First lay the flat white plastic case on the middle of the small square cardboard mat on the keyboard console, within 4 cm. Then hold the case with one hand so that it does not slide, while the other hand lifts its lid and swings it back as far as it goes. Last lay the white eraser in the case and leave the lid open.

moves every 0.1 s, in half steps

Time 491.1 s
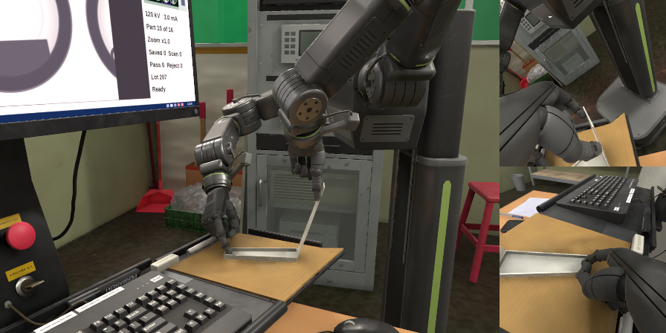C513 R494587463555582484451515414000t528566579i524591602m505534554r492532549l481532546e494536563 L531554444511599496484498401025t512487605i512435605m505464562r492466555l482467550e568457415

Li500493500
Li500495500
Ri496498501
R502494504 L498502500500496500500t500506500i501491500
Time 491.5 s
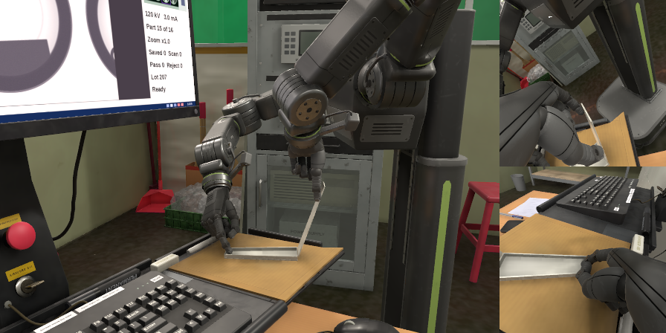C513 R494587463555582484451515414000t528566579i524590602m505534554r492532549l481532546e494536563 L531554444511599496484498401031t513491604i512429605m505464562r492466555l482467550e568457415

R501480504 L492504501500490498500t500511500i501485499
R497466508i496499501 L482506500502478498500t500511500i502484498
R494454517 L472508500504468498500i501489498
R487450538i503504499 L464510499506460499500i500501501
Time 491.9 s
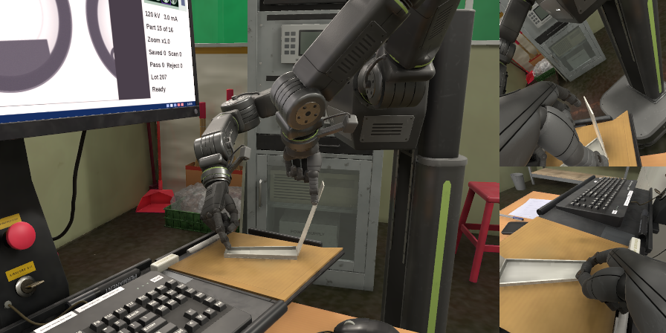C513 R493583464555582484451516414000t528566579i520589603m505534554r492532549l481532546e493533564 L528555444513599498494499400051t512502604i514412604m505464562r492466555l482467550e568458414

R480450561 L462512499508456499500i499506502
R472452578500498500500i504503499 L459514497508452499500
R469454587 L457514497508452499500
R472460578 L457514497508452499500
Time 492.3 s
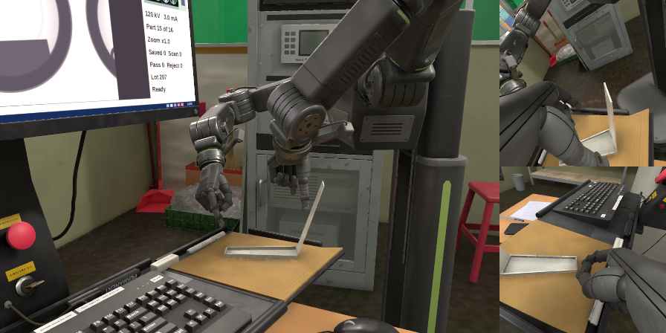C513 R489575475555582485451517414000t528566579i524592602m505534554r492532549l481532546e491529575 L521558443513599506520503402049t513503604i513418606m505464562r492466555l482467550e567462411

R478468563 L457514497508452499500i500501500
R487480542 L459514497508450499500
L459514497508450499500
L459514497506452499500
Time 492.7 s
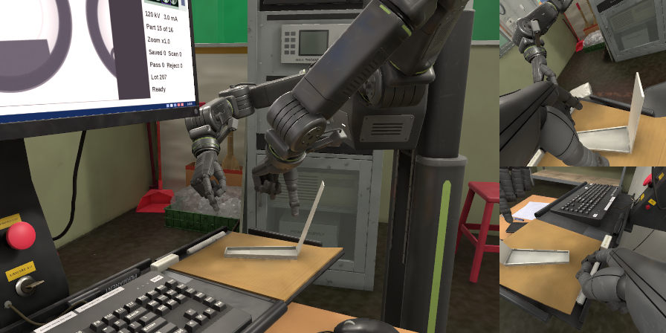C513 R486571483555582485452517414000t528566579i524592602m505534554r492532549l481532546e490527583 L514560443512598514546507411049t513503604i513419606m505464562r492466555l482467550e567465408

L457514497506452499500
L458514499506452499500
R500498502 L460514499508452499500
L460516499508452499500
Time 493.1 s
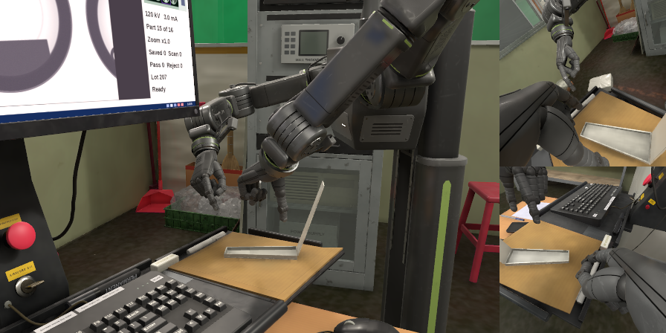C513 R486571483555582485452517414000t528566579i524592602m505534554r492532549l481532546e490527583 L507563443508597521568510427049t513503604i513419606m505464562r492466555l482467550e567469406

L460514499508452499500
L460514499508450499500
L460514499508450497500
L460514499508450497500
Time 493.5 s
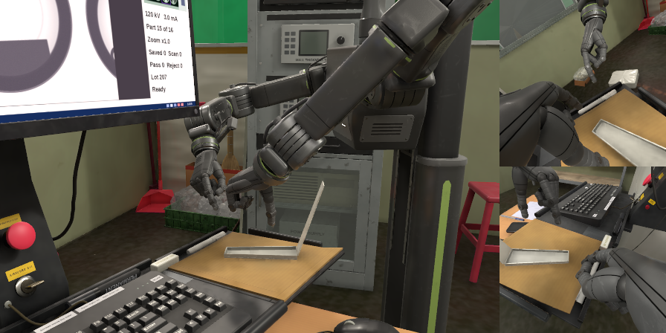C513 R486571483555582485452517414000t528566579i524592602m505534554r492532549l481532546e490527583 L500565443503596527585512449049t513503604i513419606m505464562r492466555l482467550e567473404

L459514497506452499500
L460514499506452499500
L460514499506452499500
L460514499508452499500
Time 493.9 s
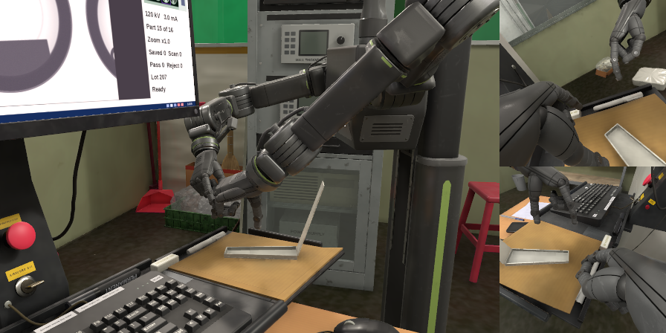C513 R486571483555582485452517414000t528566579i524592602m505534554r492532549l481532546e490527583 L492568442496595531596512474049t513503604i513419606m505464562r492466555l482467550e566479401

L460514499508452499500
L460514499508452499500
L460514499508450499500
L460514501508450499500e488560485
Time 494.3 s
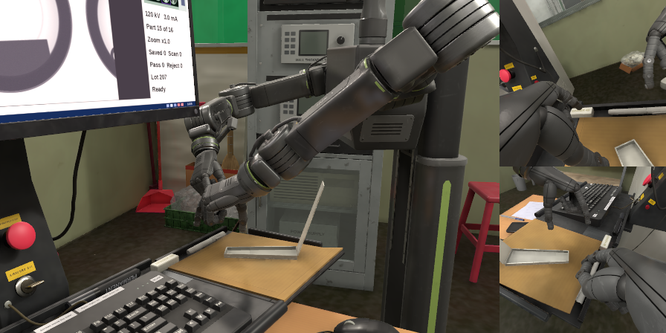C513 R486571483555582485452517414000t528566579i524592602m505534554r492532549l481532546e490527583 L485570442489594533599511502049t513503604i513419606m505464562r492466555l482467550e565487399

L460514501506452499500
L460514499506452497500
L461514497506452497500
L461512497508450499500
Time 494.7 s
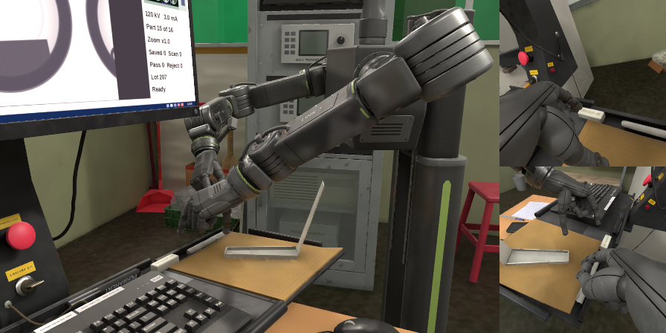C513 R486571483555582485452517414000t528566579i524592602m505534554r492532549l481532546e490527583 L478573442482593533595509529049t513503604i513419606m505464562r492466555l482467550e561496397

L462512499508450499500
L460512501508450499500
L458512501508452499500e407476530
L458514503508452501500e406478534
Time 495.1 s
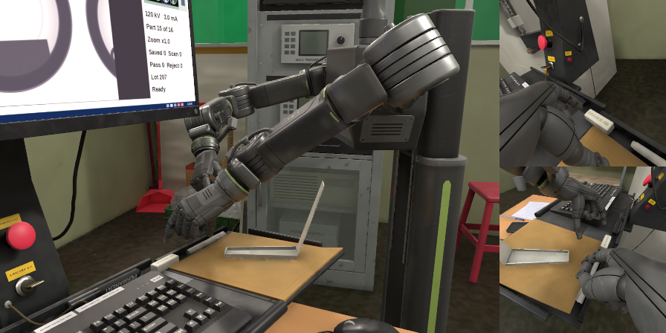C513 R486571483555582485452517414000t528566579i524592602m505534554r492532549l481532546e490527583 L471575441474592530584506555049t513503604i513419606m505464562r492466555l482467550e550496399

L458512503508452499500
L460512503506452499500
L462512503506456499500
L468510502506462499500
